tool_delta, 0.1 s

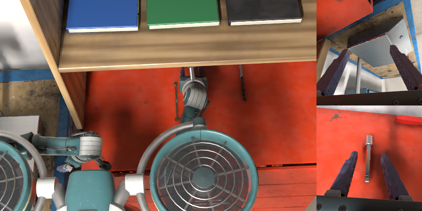R 46 1354 861, -1 59 81, 100 0 1, 45. L -332 1338 559, -46 85 26, -41 5 -91, 80. Camera 1409, -4 88 47, 100 5 0

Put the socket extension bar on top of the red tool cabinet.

R486500525501501499500 L500500500
